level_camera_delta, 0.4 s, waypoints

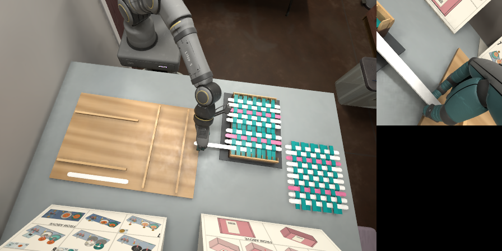R 80 665 159, 0 100 0, -14 0 -99, 5, tips 12 27 105, 13 52 106, 6 37 62. Base. Camera 690, 4 94 33, 100 -5 0

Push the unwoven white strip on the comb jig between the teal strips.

R499491497500498500497t500502499i500498499m499500499 B500500500
